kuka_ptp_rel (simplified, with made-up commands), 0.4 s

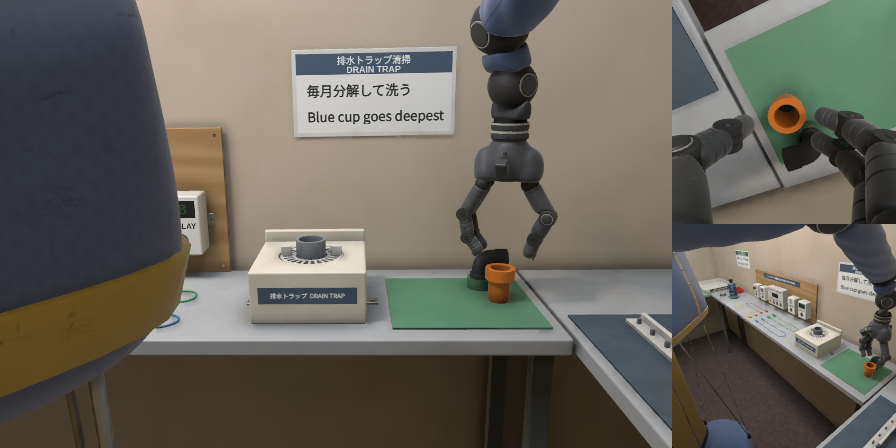R joints 98 4 -126 69 -59 19 54, 907 31 104, 0 0 -100, -24 97 0, 62, tips 0 -43 177, 15 42 178, -15 42 178. Torso joints 842. Base. Camera 37 -368 373, 72 65 -24, 67 -75 -2

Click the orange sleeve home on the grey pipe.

PTP_REL {A1 -1.37, A2 -0.59, A3 -0.23, A4 -1.35, A5 0.45, A6 -0.45, A7 -0.37}
GRIP(63.3)
